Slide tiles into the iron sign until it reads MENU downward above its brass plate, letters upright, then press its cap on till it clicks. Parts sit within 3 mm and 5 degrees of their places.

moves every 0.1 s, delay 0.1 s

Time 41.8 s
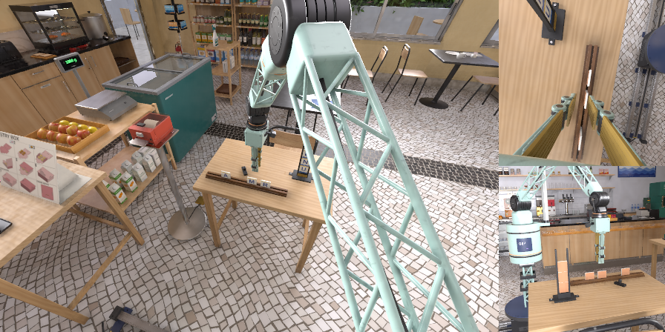C543 R507683450501600500470501405032e526518365

R491520496
R497515498
R499507499
R500502500
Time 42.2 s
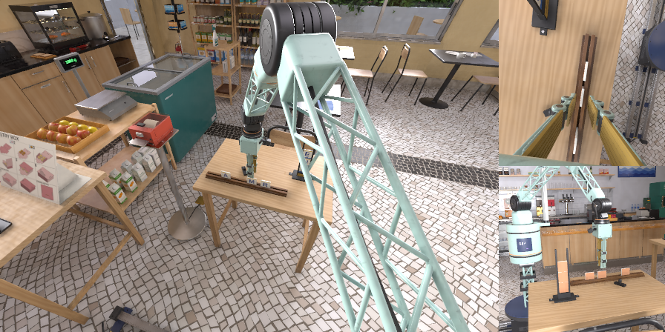C543 R503691449501600500470500405032e522523367

R500499500
hold
hold
hold
hold
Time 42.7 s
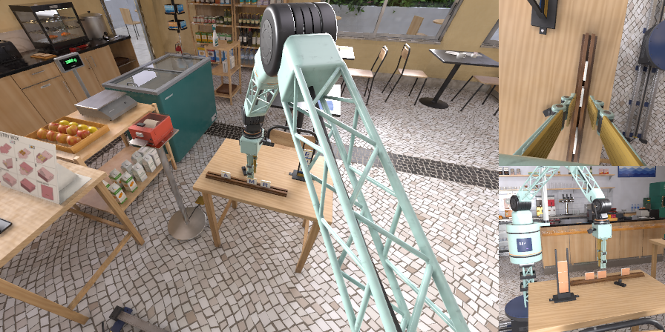C543 R503691449500600500470500405032e522523367

hold
R500506500
R500513500
R500520500
R500521500
R500518500
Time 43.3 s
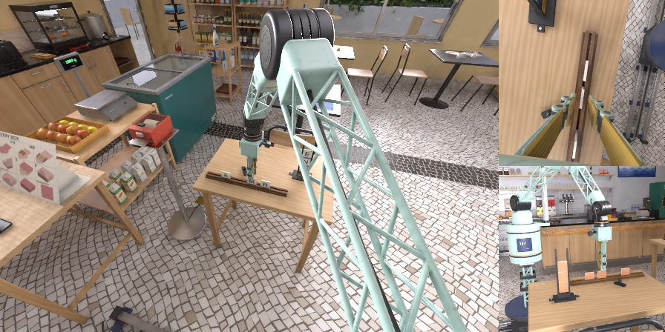C543 R503696449500600500470500405032e522526369

R500512500
R500505500
hold
hold
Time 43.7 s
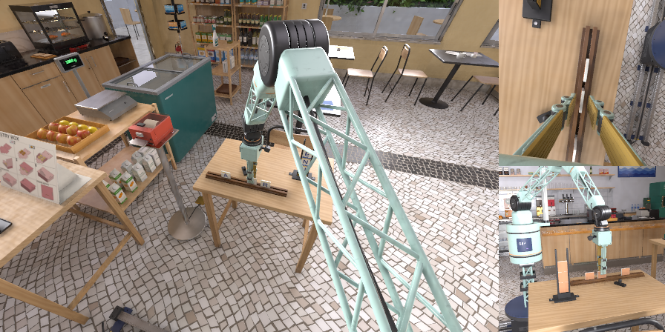C543 R503701449500600500470500405032e522530371

R500500499500500500468
hold
hold
hold
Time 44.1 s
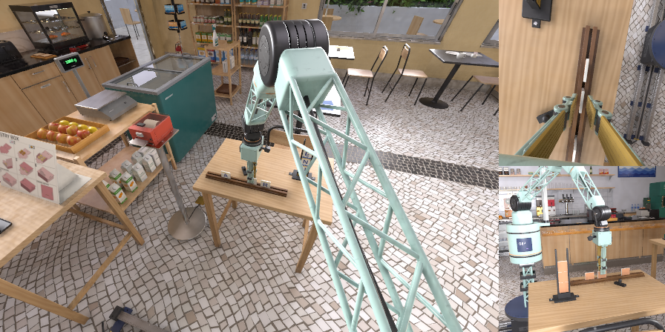C543 R504701449500600500470500405019e522530371

hold
hold
R500499500
R500494500
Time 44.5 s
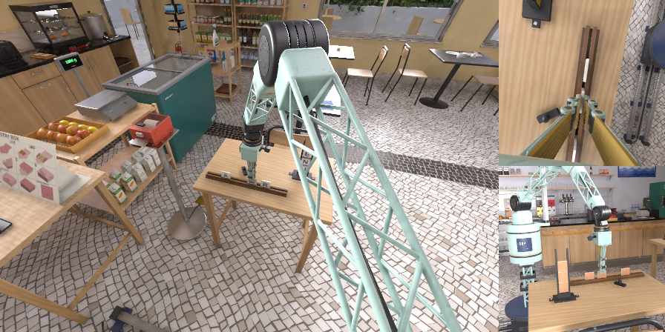C543 R504701448500600500470500405005e522530371

R500486500
R500477500
R500472500
R500476500
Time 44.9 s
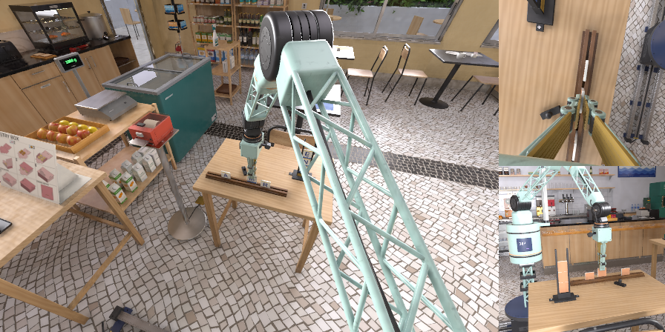C543 R504693448500600501470500405005e522524368

R499484500
R499493501
hold
hold
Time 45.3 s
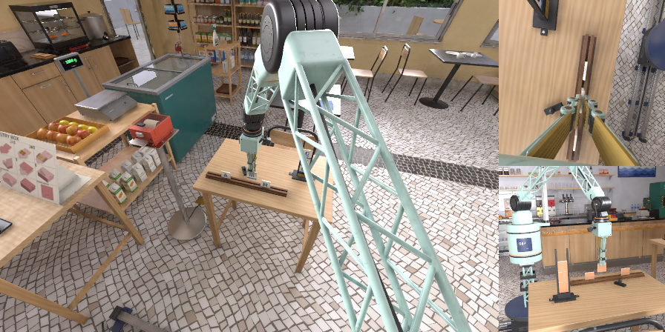C543 R503688449500600500470500405005e522521367

hold
R506495501
R512489503
R523479505
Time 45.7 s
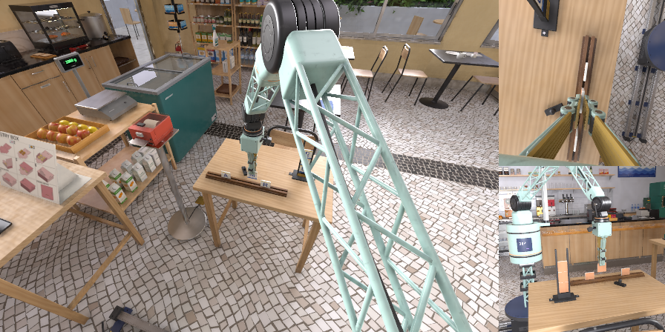C543 R505688449500600500470500405005e523521366

R532471508
R539464509
R541462510
R542462510
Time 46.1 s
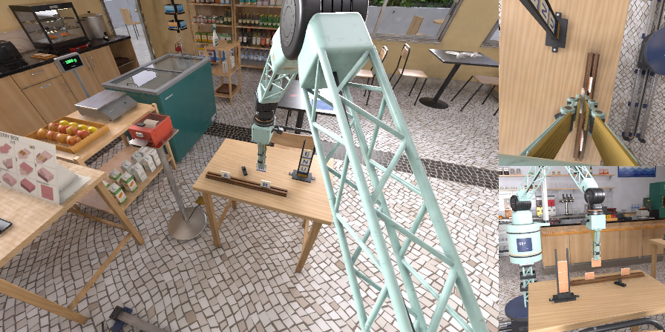C543 R520673453499600500470500405005e534512363

R543462511
R543461511
R543461510
R543462510
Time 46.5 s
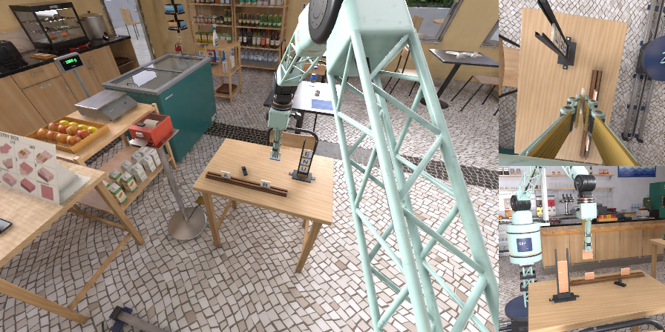C543 R536659457499600500470500405005e543507361

R542461511
R543462511
R543463511
R545466511
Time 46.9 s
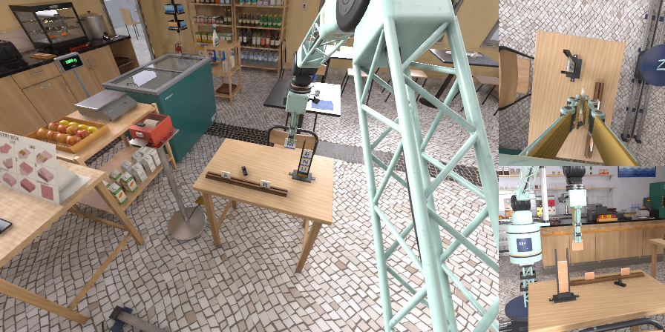C543 R553643461499600500470500405005e553502358

R546473512
R544485511
R538496510
R527503507
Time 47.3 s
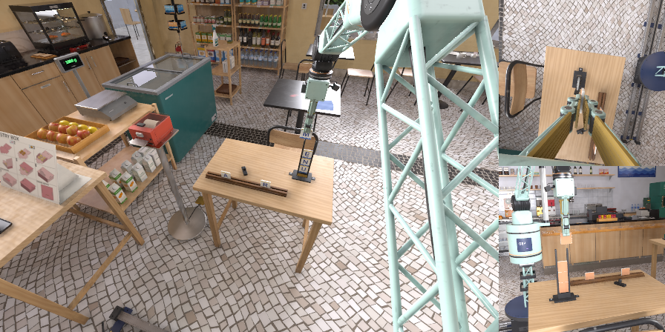C543 R572633465499600499470499405005e563502357

R516505504
R507504501
hold
hold
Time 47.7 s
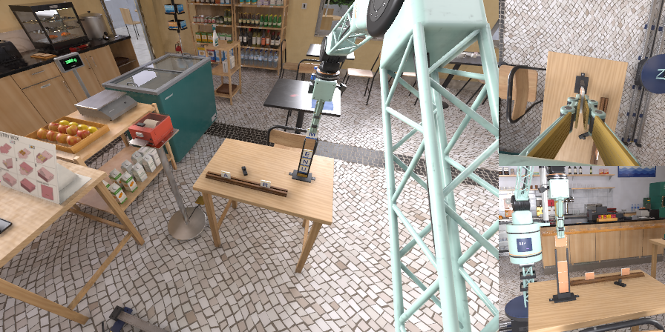C543 R578635467500600500470500405005e567504359

hold
R500505501
R500509500
R500513500
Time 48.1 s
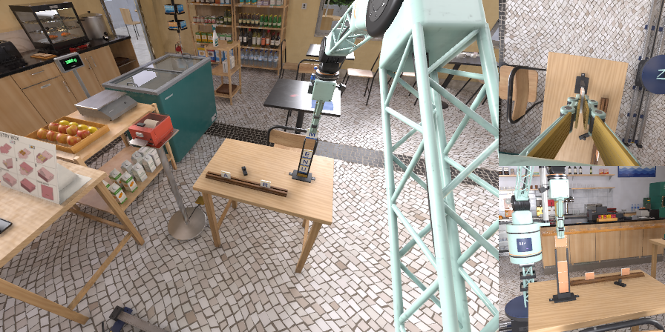C543 R578636467500600500470500405005e567505359

R500514500
R500519500
R500525500
R500528500
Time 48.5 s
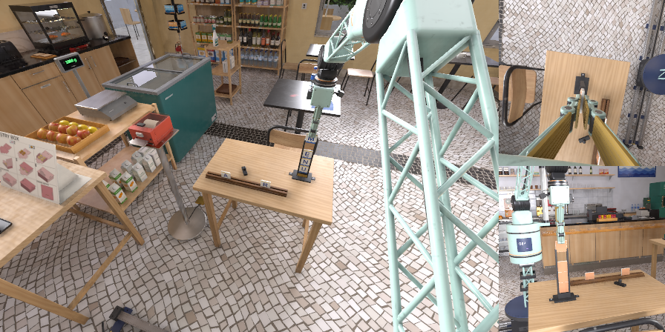C543 R578643467500600500470500405005e567507361

R500526500
R500520500
R500512500
R500505500
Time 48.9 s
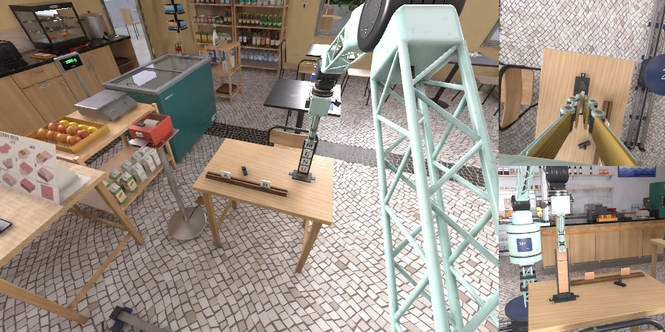C543 R578652467500600499470500405005e568512364

hold
R500500500
hold
R500500500500500500526
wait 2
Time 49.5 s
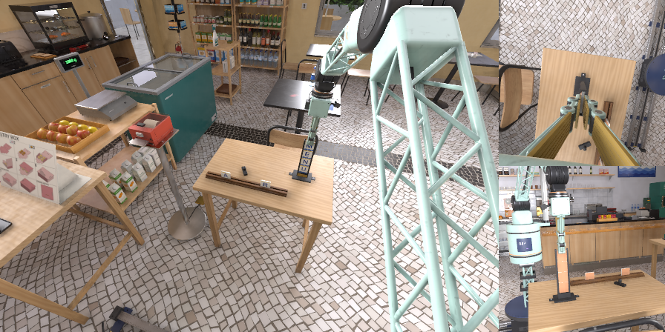C543 R578653467500600500470500405005e568512364

hold
hold
hold
hold
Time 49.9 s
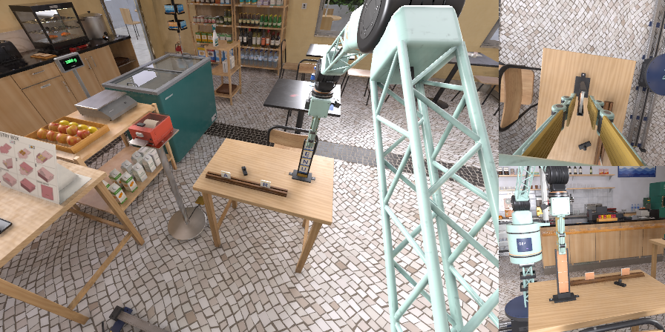C543 R578653467500600500470500405032e568512364

hold
R493499502
R485498505
R471496509
R460495512500500500518
R454499512500503500500
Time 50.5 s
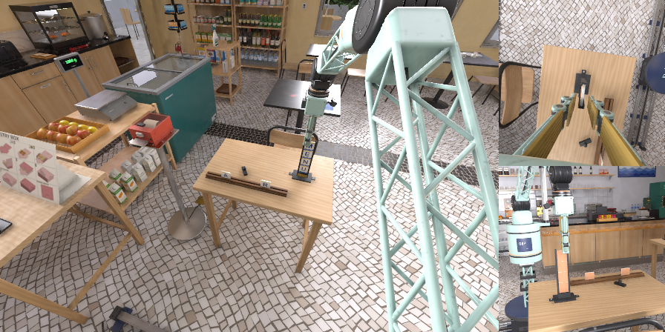C543 R572652469500600500470500405032e564513365

R454506510500507500500
R456515507501513500500
R456521505501517501500
R456525503501519501500
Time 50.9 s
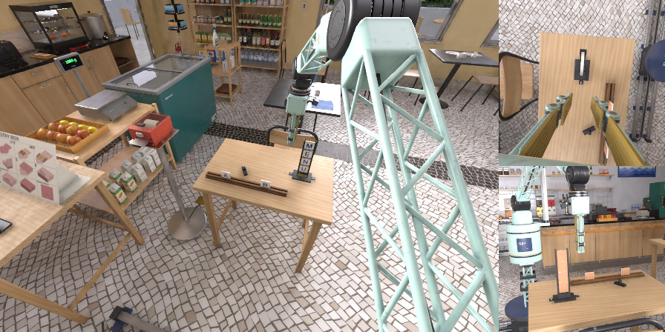C543 R553654473501600500460500408050e554517368

R456527504500520501500
R455526503500519501500
R456526503501519500500
R455526503501519500500
